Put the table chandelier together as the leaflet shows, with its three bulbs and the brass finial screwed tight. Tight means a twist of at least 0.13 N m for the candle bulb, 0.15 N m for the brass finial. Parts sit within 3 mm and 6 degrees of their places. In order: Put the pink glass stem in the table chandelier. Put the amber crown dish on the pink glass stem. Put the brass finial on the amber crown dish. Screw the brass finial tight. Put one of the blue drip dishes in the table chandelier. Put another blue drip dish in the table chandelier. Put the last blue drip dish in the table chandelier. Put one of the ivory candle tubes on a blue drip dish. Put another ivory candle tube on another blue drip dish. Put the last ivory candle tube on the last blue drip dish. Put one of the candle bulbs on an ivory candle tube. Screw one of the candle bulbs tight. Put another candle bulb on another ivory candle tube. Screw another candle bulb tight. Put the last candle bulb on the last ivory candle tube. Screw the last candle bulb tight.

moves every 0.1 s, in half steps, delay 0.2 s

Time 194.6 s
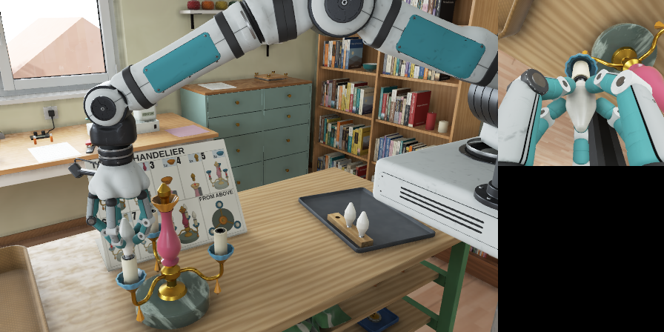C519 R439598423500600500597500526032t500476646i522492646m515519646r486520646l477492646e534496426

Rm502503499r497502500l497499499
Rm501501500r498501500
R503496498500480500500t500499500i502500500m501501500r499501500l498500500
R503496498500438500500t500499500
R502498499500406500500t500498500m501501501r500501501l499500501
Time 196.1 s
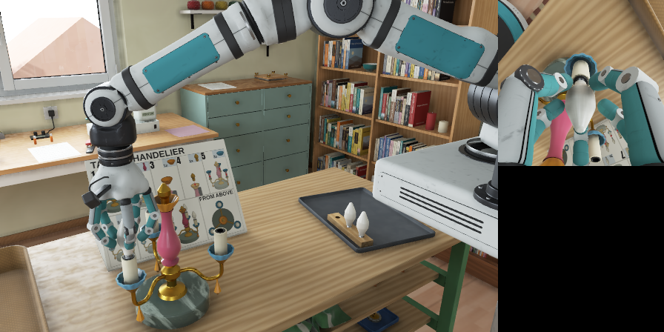C519 R439598423500600500446500584041t500471646i527491646m517523647r483523647l473491647e534496426

R503496501500392500500
R503498501500392500500
R504498499500394500500
R504498499500394500500
R503498498501392502500
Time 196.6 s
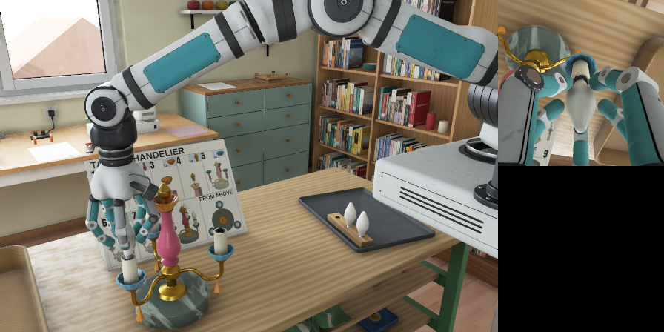C519 R439598423500600500400500500041t500471646i527491646m517523647r483523647l473491647e534495426

R502498499501392502500
R503496501502392499500
R504496499502392499500
R504498499501392502500
R503498498501392502500
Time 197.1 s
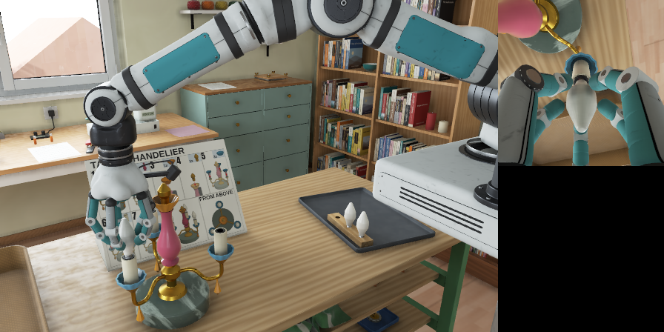C519 R439598424500600500445500417041t500471646i527491646m517523647r483523647l473491647e534496426

R504498499500394500500
R503498498500394500500
R503498501500392500500
R503496501501392502500
R503496501501392502500t500501500i499501500m498498500r502498500l502501500
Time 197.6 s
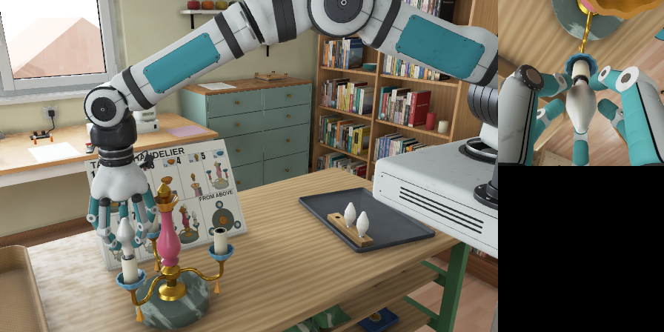C519 R439598423500600500539500408041t500471646i527491646m517523647r483523647l473491647e534496426

R504498499500392500500t500504500i496501500m496496500r503496500l505502500
R503498498500400500500m496496500r503496500
R503498498501438502500t500504501i496501501m497496500r503497500l504501500
R504496499501476502500t500501500i499500500m499498499r502498499l502501499
Rt500503498i495502497m496493496r505494496l506502497
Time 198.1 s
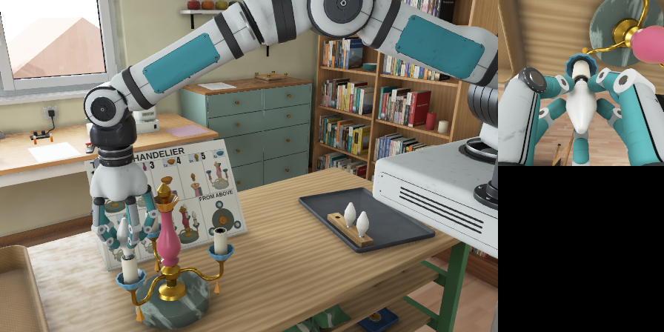C519 R439598423500600500597500478033t500475646i524492646m514520647r485520647l477493647e534496426

R503498501t500507496i489504494m493488493r508489493l512504494
R503498501500508500500i491504495m494490495r507491495l510504495
R501496502500544500500m494491495r506492495
R501496502500584500500t500507497i489504495m493489494r507490494l512504494
R503496501500604500500t500506497i491504495m494490494r506491495l510503495
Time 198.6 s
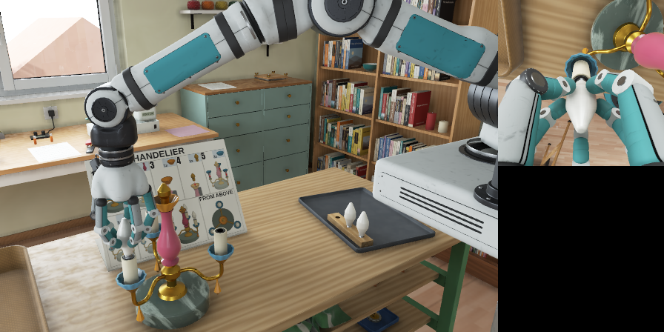C519 R439598423500600500597500477029t500477646i522492646m513519646r487518646l479493646e534495426

R503496501500608500500t500507496i489504494m492488493r508489493l513503493
R503496501498610501500t500509496i487505493m491487492r509487492l514504492
R503496501498608501500
R503496501500608500500t500508496
R503496501500608500500
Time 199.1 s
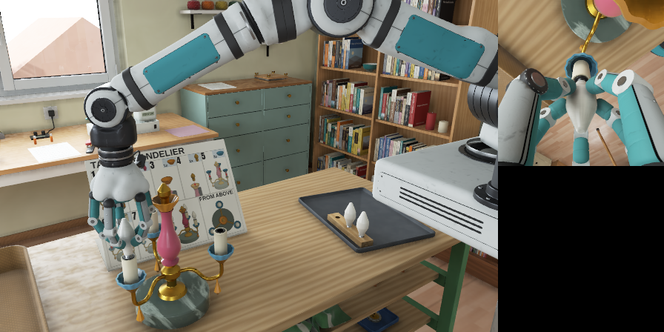C519 R439599423499600499537500407029t500477645i522492645m513519646r487518646l479493645e534496426

R504496499500608500500
R504496499500608500500
R504496499500608500500
R504496499500608500500
R504496499500608500500
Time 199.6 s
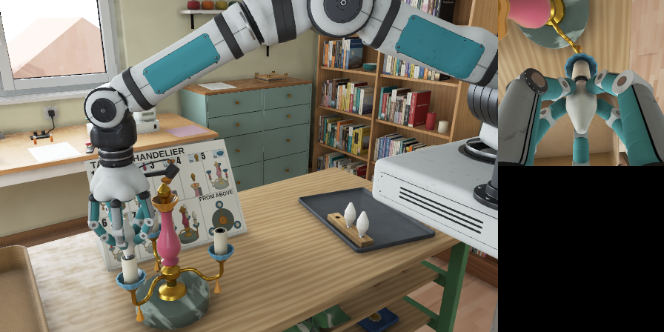C519 R439599423500600500442500418029t500477645i522492645m513519646r487518646l479493645e534496426

R504496499498608501500
R503496498498608501500
R503496498500608500500
R503496498500606500500
R503496498498606501500r508488493l514503493
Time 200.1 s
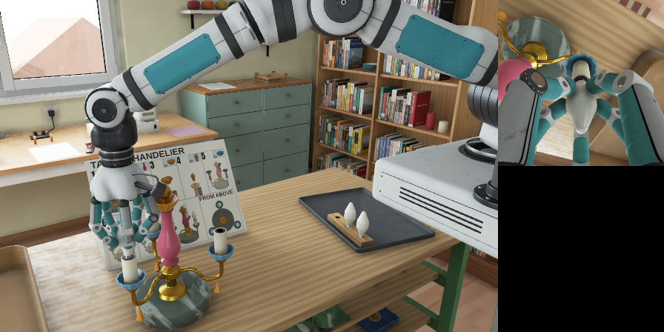C519 R439599424500600500400500504028t500477645i522492645m513518646r487517646l479493645e534495426

R503496498498608501500
R502496499500608500500
R502496499500608500500
R503496498498608501500
R502496499498608501500
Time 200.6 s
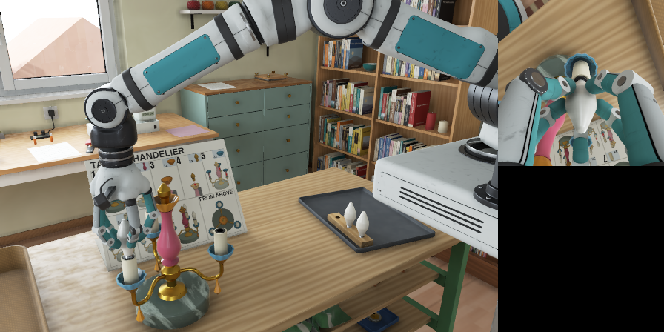C519 R439599424500600500448500585028t500477645i522492645m512518646r487517646l479493646e534496426

R502496499500608500500
R502496499500608500500
R502496499501608502500
R502496499501608502500t500508496i489505494m493488493r508489493l513504493
R502496499498608501500t500503498i495502497m497495497r504495497l506502497
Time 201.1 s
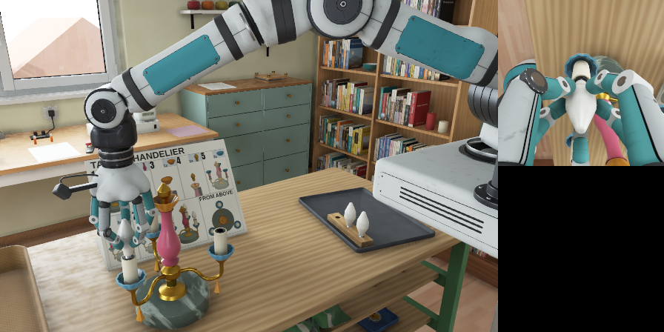C519 R439599423500600500543500590028t500477645i522492645m512519646r487517646l479493646e534496426

R502496499498608501500t500499500i500499500m499500500r499500500l500499500
R500496500500580500500m500501500l499499500
R502496499501536502500t500499500i501500500r499500500
R503498501501508502500t500499500m500500499r500500499l500499500
Rt500498500i502500500m501501499r499501499l499499500
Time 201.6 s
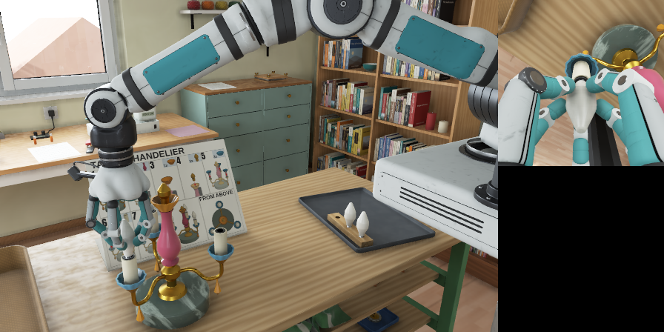C519 R439599423500600500596500527032t500476645i523491646m513520647r486519646l477492646e534496426

R503498501500500500500t500499500l498499500
Ri501500500
R504498499500490500500l499500500
R504498499500452500500
R504496499500414500500
R504496499500396500500t500499500i501500500m502501500r499502500l498500500
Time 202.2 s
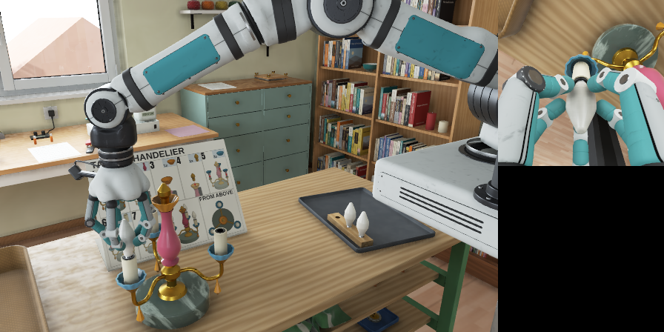C519 R439599423499600500596500528035t500474645i524492646m514521646r484520646l476491646e534496426

R503498498500392500500t500498501i502500501m502501501r499502501
R502498499501392502500r499502501
R503498501501392502500t500498501m501501501l498500501
R504498499500392500500
R504498499500392500500r500501500
